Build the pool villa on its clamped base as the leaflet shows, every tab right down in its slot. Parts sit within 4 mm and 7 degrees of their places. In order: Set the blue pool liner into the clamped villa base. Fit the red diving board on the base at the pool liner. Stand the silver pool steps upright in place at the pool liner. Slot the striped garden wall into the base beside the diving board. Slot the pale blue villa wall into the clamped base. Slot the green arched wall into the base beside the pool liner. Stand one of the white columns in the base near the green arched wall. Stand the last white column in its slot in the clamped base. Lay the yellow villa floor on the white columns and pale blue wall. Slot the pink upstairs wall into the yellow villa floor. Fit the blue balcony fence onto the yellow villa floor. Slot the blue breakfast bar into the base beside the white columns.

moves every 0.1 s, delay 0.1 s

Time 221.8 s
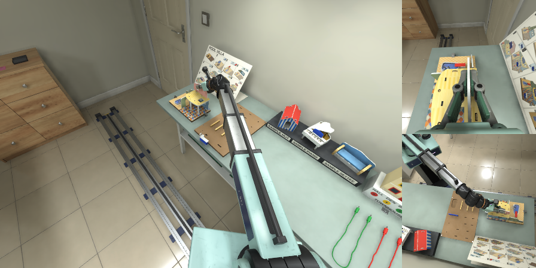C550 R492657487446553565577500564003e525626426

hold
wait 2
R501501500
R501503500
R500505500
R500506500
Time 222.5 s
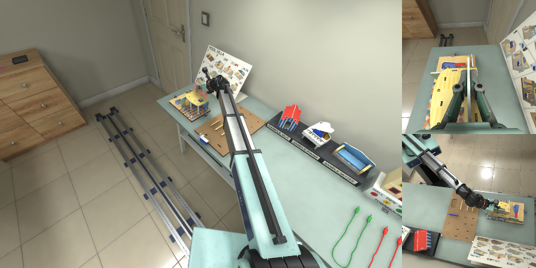C550 R492658487446553565577500564003e525627426

R500506500
R500506500
R500505500
R500504500
hold
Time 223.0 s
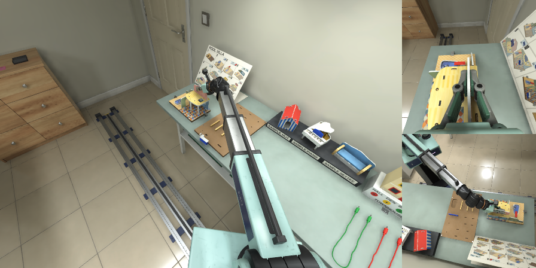C550 R492661487446553565577500564003e525629426

hold
R500502500500499500518
hold
hold
hold
hold
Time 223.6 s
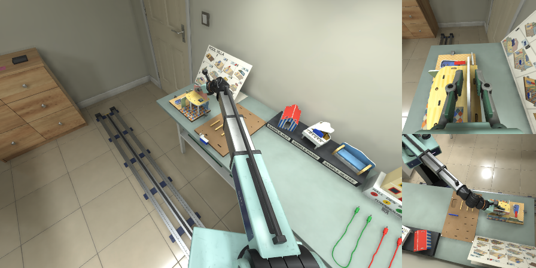C550 R492661487445553564576500565024e525630426

hold
hold
hold
R500487500
R500475500
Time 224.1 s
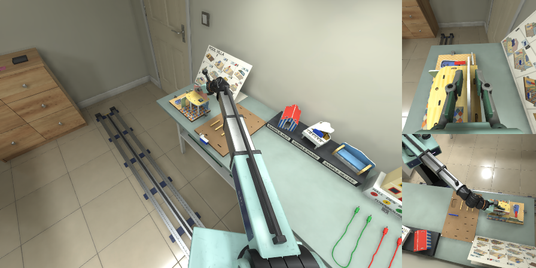C550 R492661487445553564576500565024e525630426

R502465498
R505464495
R515470486
R526481476
R537494466
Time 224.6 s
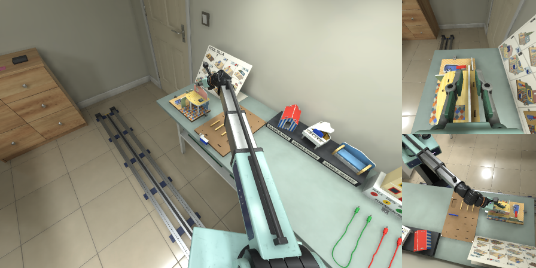C550 R494650486445554564576500565024e527619424

R545505459500500499500
R548514455499500499500
R550519454
R549522454498500498500
R549524455498500498500
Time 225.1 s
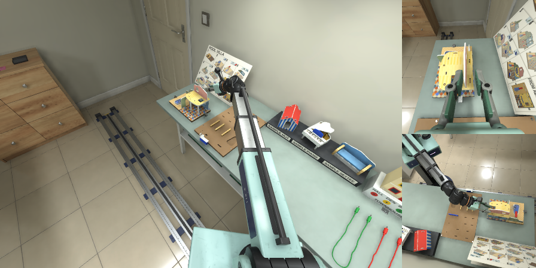C550 R511651470446554564576500565024e542620408

R549526455497500498500
R549528455497500498500
R548528456497500498500
R548528456498500498500
R548529456498500498500
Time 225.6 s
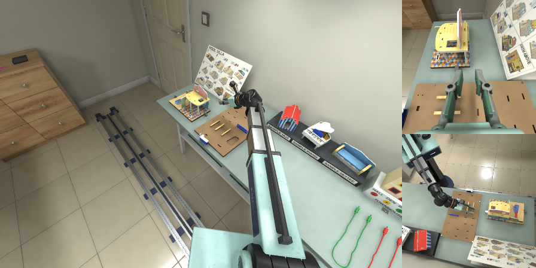C550 R531661451447558562576500565024e558628391

R548528455498500498500
R547529455498500498500
R547528456
R544528459
R539526464
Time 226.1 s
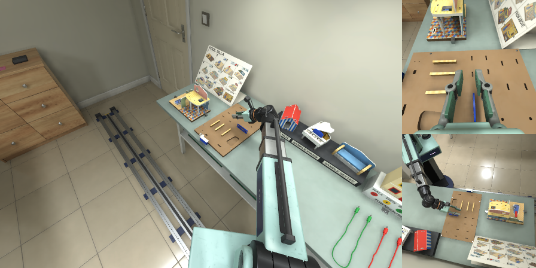C550 R551673433449560561576500565024e574636374

R529523473
R519519484
R510513492
hold
hold
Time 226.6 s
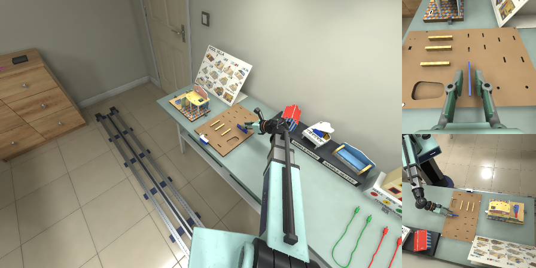C550 R562682423449560561576500565024e583643365

hold
hold
R498506502
R496511504
R495515506
R495516506
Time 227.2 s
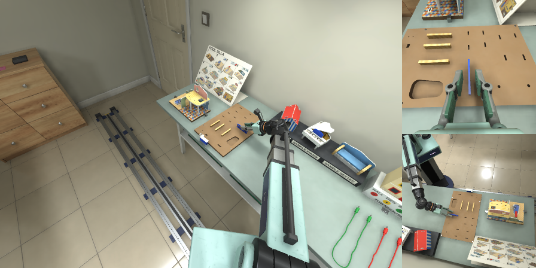C550 R562684423449561561576500565024e583645365

R495515506
R496513505
hold
hold
hold
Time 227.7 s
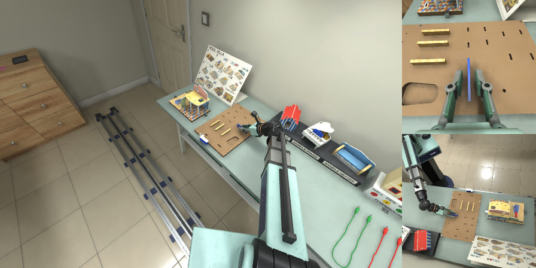C550 R560689425449561561576500565024e581650368

R500501500
hold
hold
R500500500499500500476
hold
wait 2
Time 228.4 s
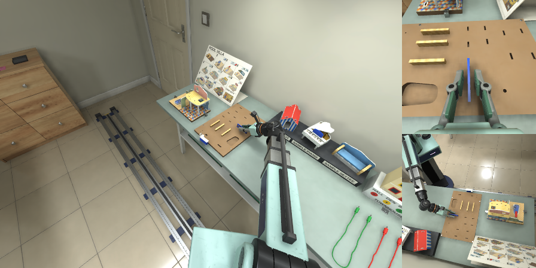C550 R560690425449561560576500565012e581650368

hold
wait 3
R500492500
R498485501
R490479506
R480477513
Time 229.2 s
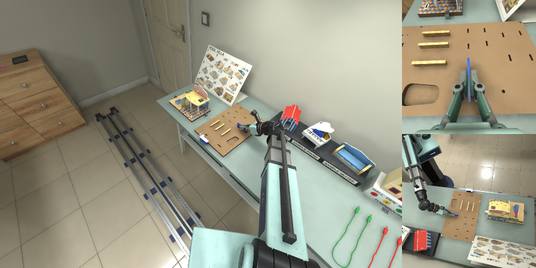C550 R560688425449561560576500565003e581648368

R466476521
R455474528501500500500
R448472533
R444471535
R443471536
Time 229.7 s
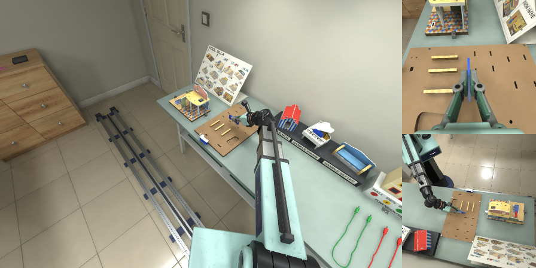C550 R544677435449561560576500565003e570640375

R442471535
R442471536
R442472536
R442473536
R442475536
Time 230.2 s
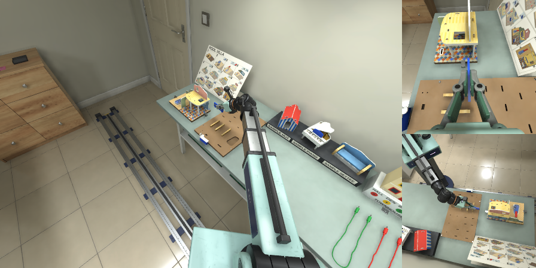C550 R521665450449561561576500565003e550630389

R441477537
R440480538
R439485538500501500500
R440491538
R444503535
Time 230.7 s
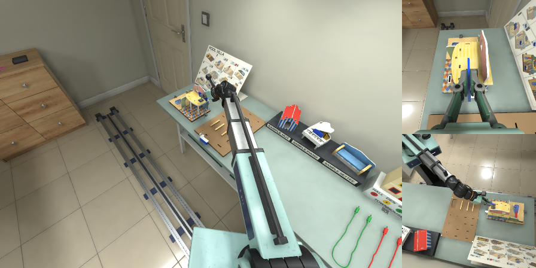C550 R496657465449561561577500564003e530623405

R452513530
R466521521
R481523512
R491517505
hold
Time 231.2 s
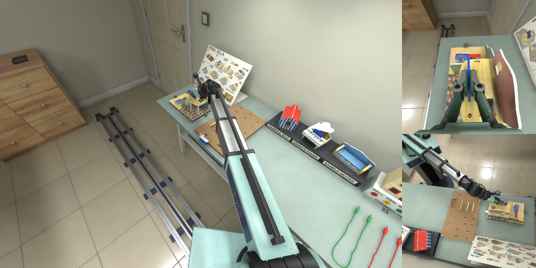C550 R481663475450561561577500564003e514627416

hold
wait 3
R500501500
R500502500
R500504500
R500505500
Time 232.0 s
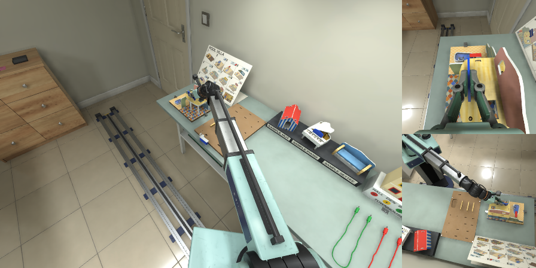C550 R480665476450561561577500564003e513629416

R500506500
R500506500
R500506500
hold
hold
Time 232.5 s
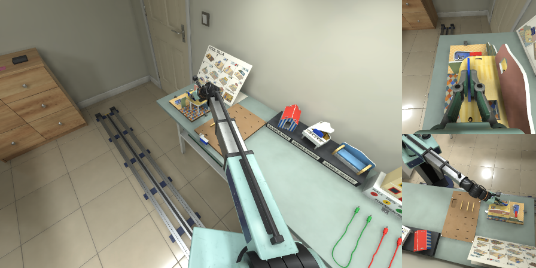C550 R480667476450561561577500564003e513631416

R500502500500499500518
hold
hold
hold
hold
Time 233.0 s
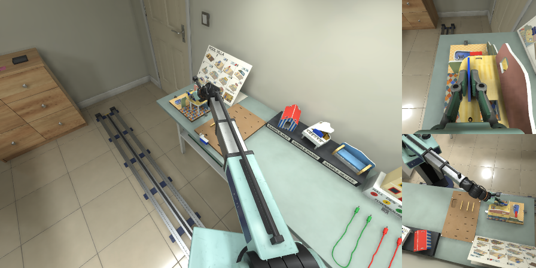C550 R480668476449561561576500564018e513631417

hold
hold
hold
hold
hold
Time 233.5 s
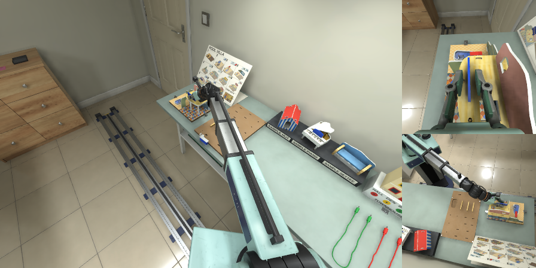C550 R480668476449561561576500565024e513631416

R504489496500500500540
R507479492500500500540
R510474486500499499540
R511477481500496499532
R510487477500490498500
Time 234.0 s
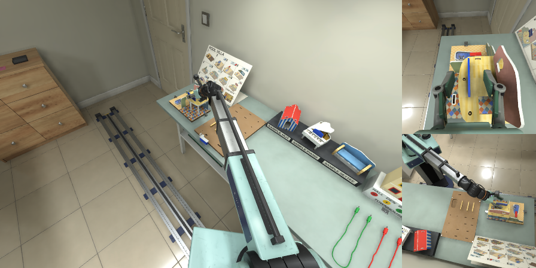C550 R482663473449561561576499565063e515627414

R509495474500485497500
R509502472499480496500
R509506471499478496500
R509508470499476495500
R509509469500476495500
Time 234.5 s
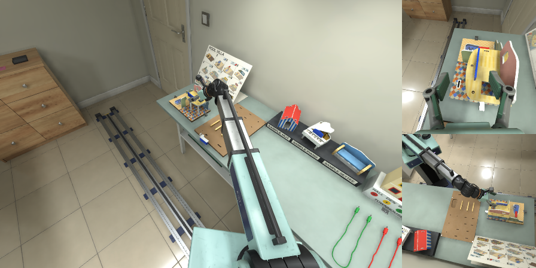C550 R486660463441564549562497579075e523624410

R510510469500475495500
R510511469500475495500
R509511469499475495500
R510511470499476495500
R510511470499476495500
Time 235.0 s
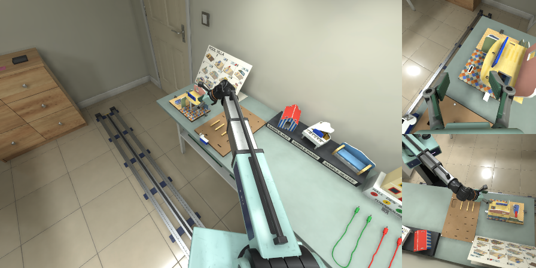C550 R490664450432569527531493595075e530625410

R510511470499476495500
R510511469499476495500
R510512469499476495500
R511512469500475495500
R511512470500475495500
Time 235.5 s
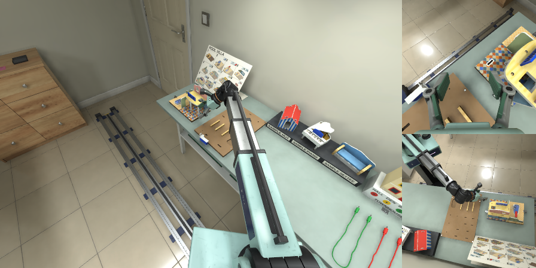C550 R494668439432573505500493600075e534626411

R511512470499476495500
R511511470499476495500
R511511470499476495500
R511511470499476495500
R511511470499476495500
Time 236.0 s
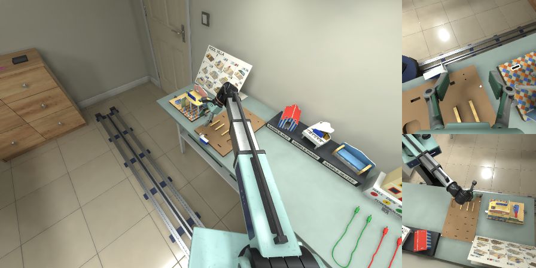C550 R498674425440578481463495593076e533628411

R511511470499476495500
R511512470500477495500
R510512471500479496500
R507513474500485497500
R503514478
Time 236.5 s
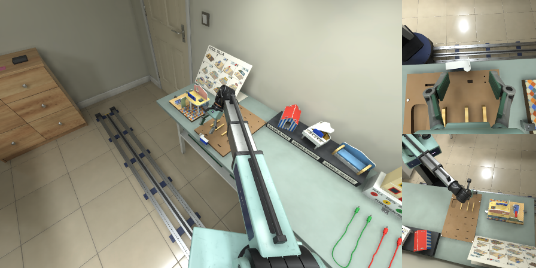C550 R503678413455581463435498576075e530631409

R501510485
R500506492
R500502498
hold
hold
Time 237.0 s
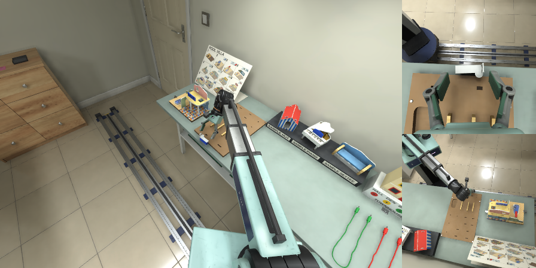C550 R504682407459582460430500571075e529634405

R497505498500499500500
R495510495
R493514493
R493514493
R493513493
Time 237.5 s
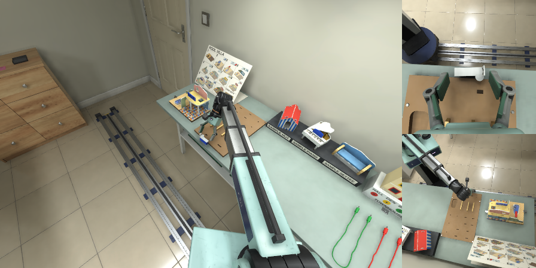C550 R502685406459582459429500570075e528636404

R494512494
R496508496
hold
hold
hold
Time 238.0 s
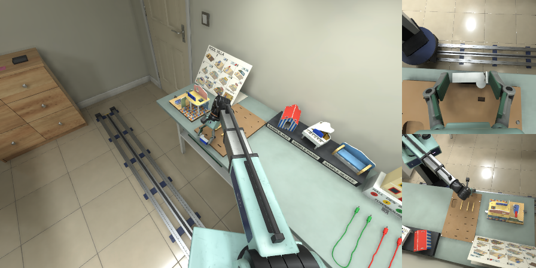C550 R500689404459582459429500570076e526639402

R500500500500500500460
R500500500500500500460
R500500500500500500460
R500500500500500500460
R500500500500500500490
R500500500500500500490
R500500500500500500490
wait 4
R500492500
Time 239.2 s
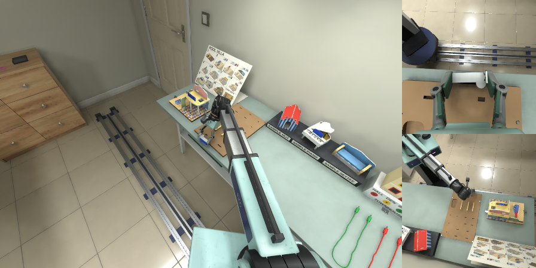C550 R500689404459582459429500570061e526639402

R500485501501500500500
R498482505503503502500
R496485508507506504500
R494490511510510508500
R493493512512514510500
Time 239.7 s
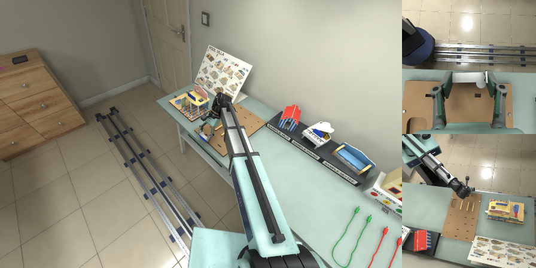C550 R500684406456583465432495573061e526635402

R493495513513516512500
R493496513513518512500
R494497513512519512500
R494497513512520512500
R494498513511520513500
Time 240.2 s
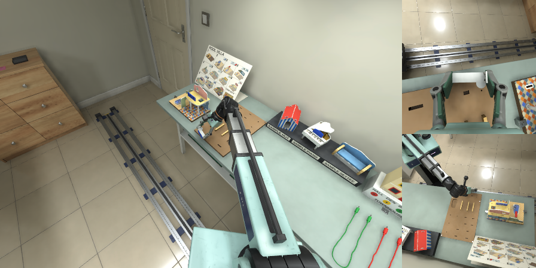C550 R497682411438578491453472583061e533635392

R494498513510520513500
R494498514509521513500
R494498514508521513500
R494498513508522513500
R494498513507522513500
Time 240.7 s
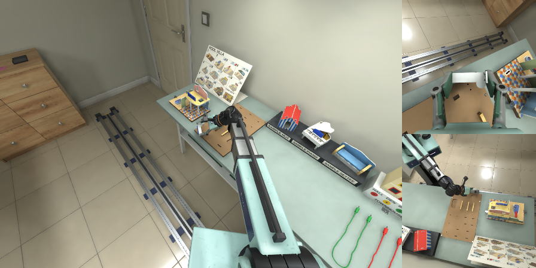C550 R494681417427565521485454588061e536640381

R494498514506522512500
R494499514505522512500
R494499514504522512500
R495499514504523513500
R495499514503523513500
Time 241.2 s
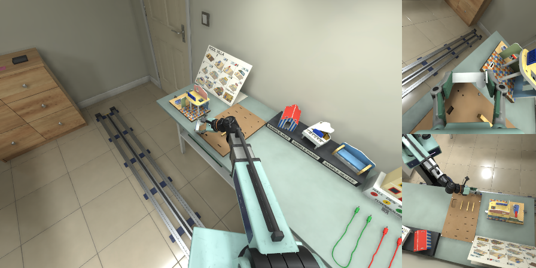C550 R491681422428549548520448583061e534647371

R494499514502523512500
R495499514501523512500
R495499514501523512500
R495499514500523512500
R495500514500523512500
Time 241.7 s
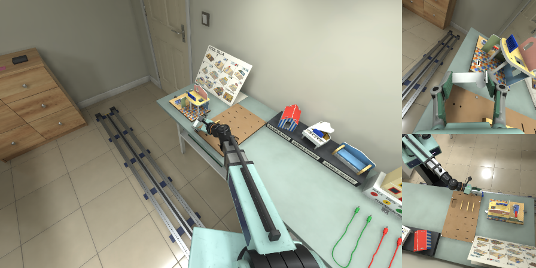C550 R489680428440536571554453570061e527653364

R494499515499523512500
R494500514498523512500
R495500514497523511500
R495501514497523511500
R495500514497523511500
